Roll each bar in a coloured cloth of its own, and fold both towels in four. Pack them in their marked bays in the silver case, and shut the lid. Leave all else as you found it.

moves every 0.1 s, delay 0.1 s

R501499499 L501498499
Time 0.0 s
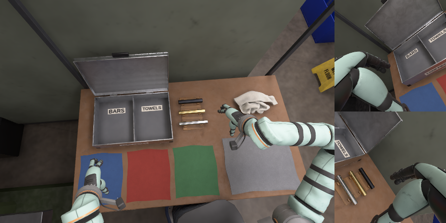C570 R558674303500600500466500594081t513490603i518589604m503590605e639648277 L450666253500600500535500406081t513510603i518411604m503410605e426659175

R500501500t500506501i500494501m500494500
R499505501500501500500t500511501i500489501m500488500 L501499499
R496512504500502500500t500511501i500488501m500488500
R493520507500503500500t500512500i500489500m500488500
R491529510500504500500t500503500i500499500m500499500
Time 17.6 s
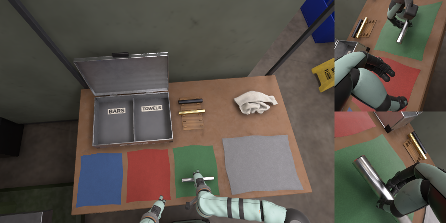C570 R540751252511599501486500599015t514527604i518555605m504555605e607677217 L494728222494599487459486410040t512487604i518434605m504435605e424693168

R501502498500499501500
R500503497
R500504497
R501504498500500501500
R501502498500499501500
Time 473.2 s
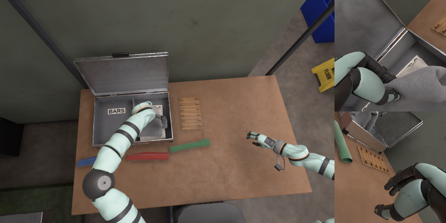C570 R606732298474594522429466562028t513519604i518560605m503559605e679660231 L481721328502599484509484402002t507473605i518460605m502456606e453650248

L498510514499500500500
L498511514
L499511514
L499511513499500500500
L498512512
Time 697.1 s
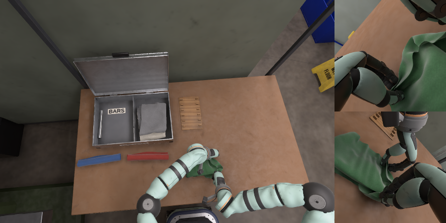C570 R560747254500600500512500599000t511537604i518540605m504537605e617659237 L559757282500600500404500474013t513477605i518450605m503452605e486699227

Lt500494500i500504500m500505500
Lt500493500i500505500m500505500
Lt500493499i500505500m500505500
Lt500497499i500505499
Li500506498m501504499
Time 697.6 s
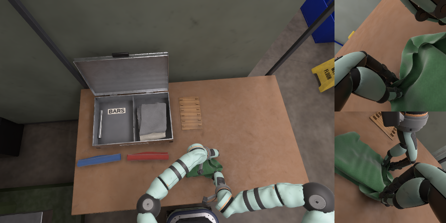C570 R560747254500600500512500599000t511537604i518540605m504537605e617659237 L559757282500600500404500474002t512472605i518456606m503459606e486699227

Lt501494499i500502499m501502499
Lt501489497i499503499m501503498
Lt501485496i499505498m500504498
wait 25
L500500499t502480492i499511495m501507496
L500498499t504470486i498518491m502510494
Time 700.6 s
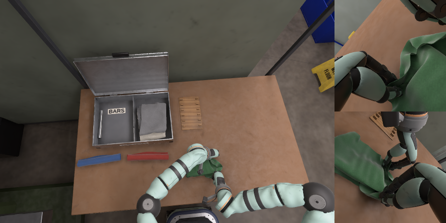C570 R560747254500600500512500599000t511537604i518540605m504537605e617659237 L559757282500600500404500474000t512471605i518458605m503460606e486699227

L499494500500499499500t505466482i497521489m502512493
L498490501i496520489
L497487501500499498500t505466481i497521488
L496485501501499498500
L496484501501499498500m501512493
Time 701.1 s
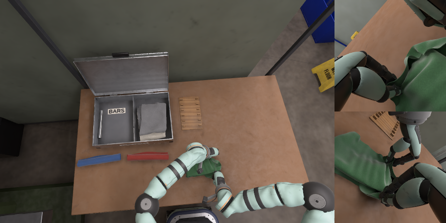C570 R560747254500600500512500599000t511537604i518540605m504537605e617659237 L559754283502600500404502472000t513469605i518458605m503461605e484698227

L496485502i497522488
L497487502500499499500
L498489501500499499500
L498492500
L499494499500500499500t505465481
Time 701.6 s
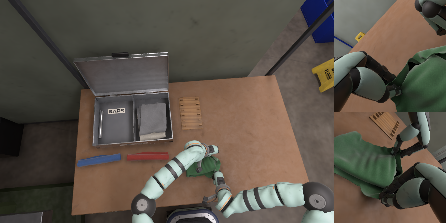C570 R560747254500600500512500599000t511537604i518540605m504537605e617659237 L557746284504600501405505471000t513469605i518458605m504462606e481695227

hold
L500498499
hold
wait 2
R500499499500499500500t506531482i496479488
Rt504520489i498489494m500500498
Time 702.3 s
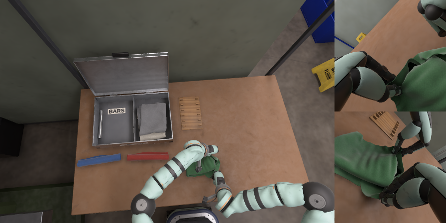C570 R560747254500600500512500599000t511537604i518540605m504537605e617659237 L557746284505600501405505471000t513469605i518458605m504462606e481695227

R499499500500498500500t502496498i500508500m500513501
R499499501500497500500t502481501i500523501m499524501
R499500501500497500500t502474501i500525501m499526503
R498500501500496500500t502474501i499522499m500517500
R498500501500496500500t500488500i499509499m501508499
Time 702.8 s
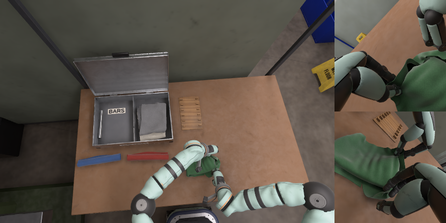C570 R560747255500600500507500600028t513520605i518561606m503560606e618659238 L557746284505600501405505471000t513469605i518458605m504462606e481695227

R499500501500496500500t500497500i500501500e501501500
R499500501501496500500
R499499500501497500500
R499499500
R499499500500499500500
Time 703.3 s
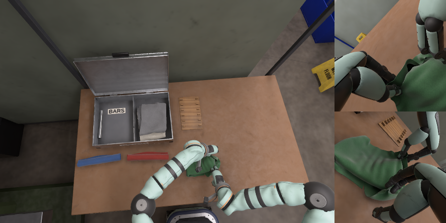C570 R559748256500600500500500600038t513514605i518565606m504564605e618660238 L557746284505600501405505471000t513469605i518458605m504462606e481695227

hold
hold
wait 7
R500500499
R500501499
R500504499
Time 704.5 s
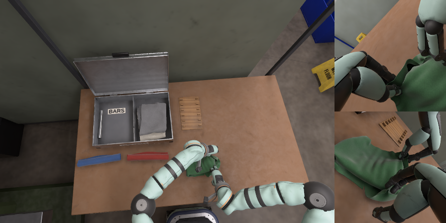C570 R559749256500600500500500600038t513514605i518565606m504564605e618660238 L557746284505600501405505471000t513469605i518458605m504462606e481695227

R500506498
R500508498
R500509499
R500509499
R500509499
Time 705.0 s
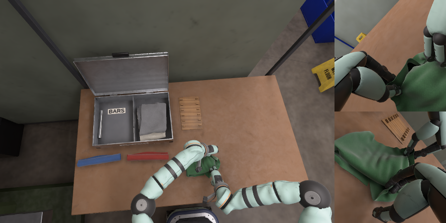C570 R559753256501600500500500600038t513514605i518565606m504564605e618664239 L557746284505600501405505471000t513469605i518458605m504462606e481695227

R500508499
R500506499
R500504499
R500502499
hold
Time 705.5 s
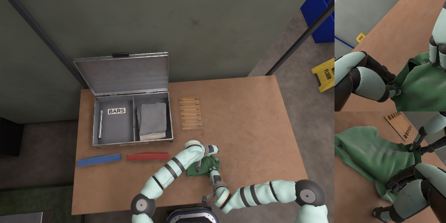C570 R559757256500600501500499600038t513514605i518564605m504564605e617667239 L557745284505600501405505471000t513469605i518458605m504462606e481695227

Rm499501501
Rt499500500
hold
Ri500501500
Rt500503500i500497500m500498501
Rt500506500i500495500m500495500
Ri500495500
Ri500495500m500495500
Rt500506500i500494500m500496500
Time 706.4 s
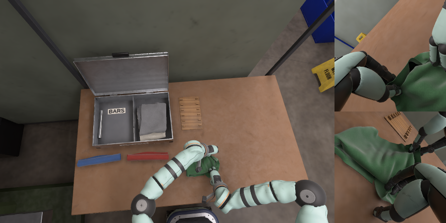C570 R559757256500600501500499600033t513515605i518561605m503561605e617667239 L557746284505600501405505471000t513469605i518458605m504462606e481695227

Rm500496501
Rt500506500i500494500m500496501
Rt500507499i500494500m500495500
Rt500508499i500494500m500495500
Ri500494500m500495500
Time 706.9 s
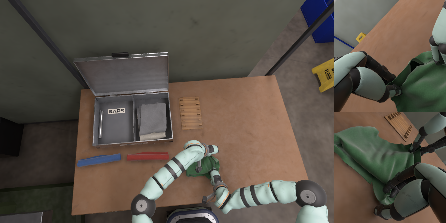C570 R559757256500600500500500600024t513518605i518554606m503555605e617667239 L557745284505600501405505471000t513469605i518458605m504462606e481695227

Rt500505500i500494500m500495500
Rt500504500i500493499m500495500
R500502497499500500500t500504500i500493499m500495500
R500502497t500505500i500494499m500495500
Ri500495499m500496500
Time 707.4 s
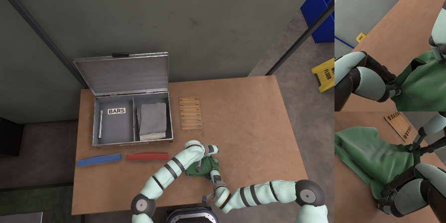C570 R559757256500600501500499600006t513527604i518545605m503547605e617668239 L557746284505600501405505471000t513469605i518458605m504462606e481695227

Rt500505500i500496499m500496500
Rt500505500i500497499m500496500
Rt500506500m500496501
Rt500507499m500496500
Rt500509499
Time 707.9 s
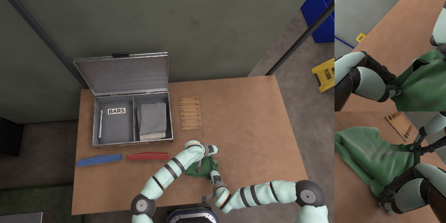C570 R559757256500600500500500600000t513530605i518541605m503541605e617667239 L557745284505600501405505471000t513469605i518458605m504462606e481695227

Rt500510499
Ri500500501
Rt501509497i499500500m501498499
Rt501514496i499495498m501496498
Rt501518494i499492497m501495497
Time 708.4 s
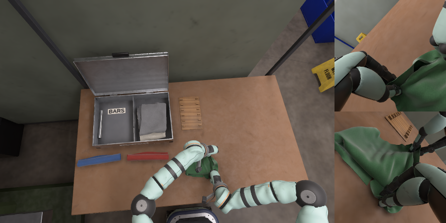C570 R559757255500600500500500600000t512531606i518542605m503540606e617667239 L557745284505600501405505471000t513469605i518458605m504462606e481695227

Rm500495498
R501503499
hold
hold
hold
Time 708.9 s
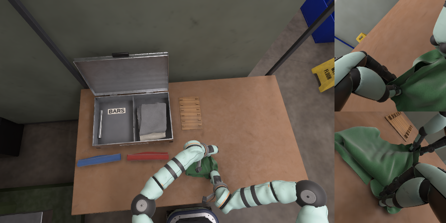C570 R559757255500600500500500600000t513532606i519541605m503539606e617667239 L557745284505600501405505471000t513469605i518458605m504462606e481695227

hold
Rt501517495
hold
R501503499
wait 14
R501501498t501522492i498490496m502494497
R502499498500499500500t502526490i497487494m502493496
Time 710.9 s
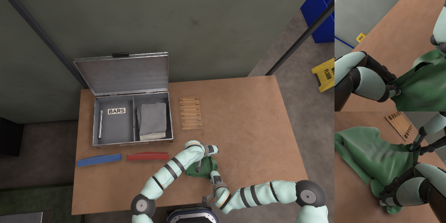C570 R559757255500600500500500600000t513533606i519541605m503539606e617667239 L557745284505600501405505471000t513469605i518458605m504462606e481695227

R502496498t502527490
R503492498500498500500m499492495
R503487498500497500500
R503485497500497500500i496487494
R504484498501497500500
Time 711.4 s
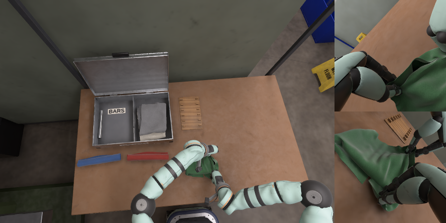C570 R560753255500600500496500600000t515534606i520541605m507540606e620665239 L557746284505600501405505471000t513469605i518458605m504462606e481695227

R504485498500497500500
R504487498500498500500
R503489498500498500500
R502492499m498491495
R501495499
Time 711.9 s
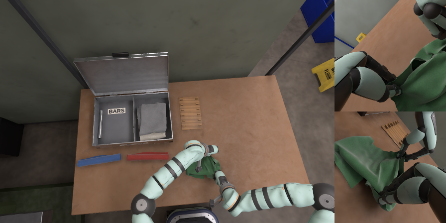C570 R562746254500600500491500600000t515533606i519541605m506540606e624660237 L557746284505600501405505471000t513469605i518458605m504462606e481695227

R500497499
hold
hold
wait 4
R500496499500499500500 L498496499501499500500
R501493500501498500500 L496493499501498500500
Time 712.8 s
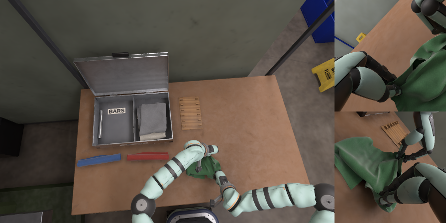C570 R562746254500600500491500600000t514535606i519541605m502537605e625659236 L557746284505600501405505471000t513469605i518458605m504462606e481695227

R503489501502497500500e506491497 L493489499500497499500
R503485502502495500500 L491485499500497499500
R504481503502494500500 L488481499501496499500e488487499
R505478503502494501500t502525490 L486478500501494498500
R505478503502494501500 L486477500500494498500
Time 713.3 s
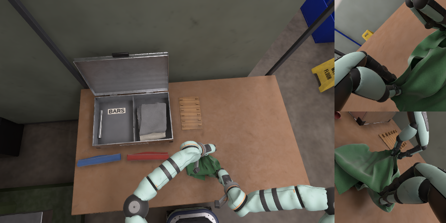C570 R564738256499600503483497598000t513535606i519541605m502537605e629654234 L552738285507600503407507464000t513469605i518458605m504462606e475690227

R505478504502493500500 L486478500500495499500
R505477506502493500500 L486478501500495499500
R505478507502493500500 L486478501501494498500
R504478509502493501500 L486478501501494498500
R504479512503494501500 L486479501501495498500
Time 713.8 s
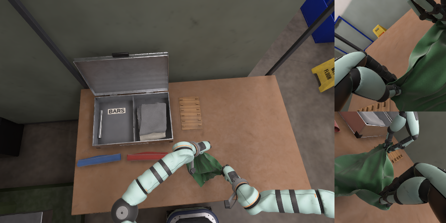C570 R567726260498600507470493595000t513535606i519541605m502537605e639648228 L544726286510599505412511454000t513469605i518458605m504462606e466683224

R503479513503494501500 L486479502501495498500
R502479514502494501500 L485479503501495499500
R502479515502494501500 L486479502501495499500
R503479515503494501500 L486479502500496498500
R503479515503493501500 L486479503501496498500
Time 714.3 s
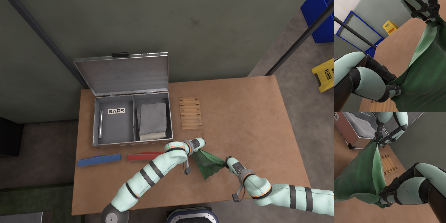C570 R568716267495599510460489591000t513536606i519541605m502537605e645645223 L537716288512599508417514447000t513469605i518458605m504462606e460677221

R503480515502494501500 L486480503501495499500m501512492
R503481516502494501500t502524490 L486481503501495499500
R503483518502494501500e501497498 L486483504501495499500e494490496
R502486519502495501500e498498500 L487485505502495499500i496524487
R500486520503496502500 L490486504502496499500
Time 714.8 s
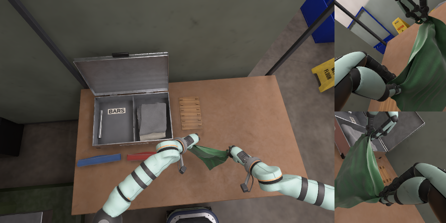C570 R569706277492599514449484584000t512537605i519541605m502539606e648644220 L530706290514598511422518440000t513468605i518457606m503462606e456672218

R500487521503496502500 L492487504501496499500
R500488521502495502500 L492487505501496498500
R500488521502495501500 L492487505502496498500
R500488521502495501500 L492488504502496499500
R499489519502496501500 L493489503501497499500
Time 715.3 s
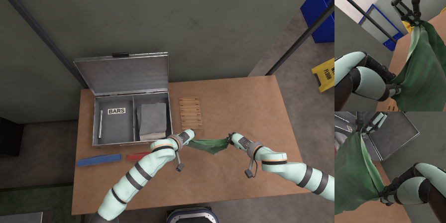C570 R568699291487598517441479578000t512538605i519541605m502539606e646645222 L525699293517597515429523434000t514467605i519457606m503462606e454669217

R500491516502497501500 L493490502501497499500
R501494510502498501500 L495493501
R502496505 L496496500
R502498502500500500500
L498498499
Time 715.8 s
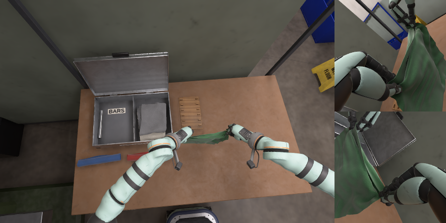C570 R567695298484597519438475574000t512539605i520541605m502539606e645647225 L523696295518597517431524431000t514467604i519456606m503462605e453668216

hold
hold
hold
hold
hold
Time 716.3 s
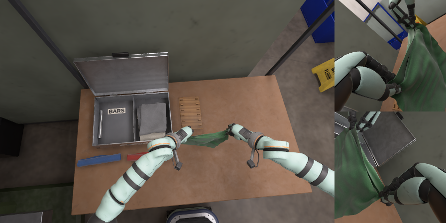C570 R567695298484597519438475574000t512539605i520541605m502539606e645648225 L523695295518597517431524431000t514467604i519456606m503462605e453668216

hold
hold
hold
hold
hold
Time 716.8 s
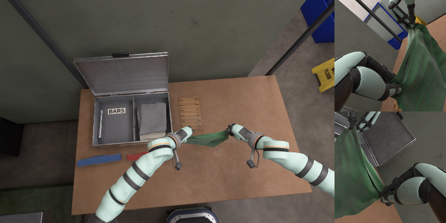C570 R567695298484597519438475574000t512539605i520541605m502539606e645648225 L523695295518597517431524431000t514467604i519456606m503462605e453668216

hold
hold
hold
hold
hold
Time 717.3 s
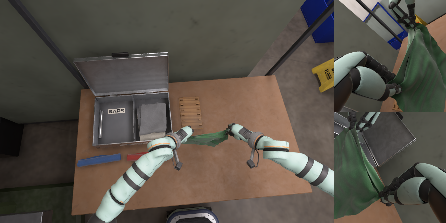C570 R567695298484597519438475574000t512539605i520541605m502539606e645648225 L523695295518597517431524431000t514467604i519456606m503462605e453668216

hold
hold
hold
hold
hold
hold
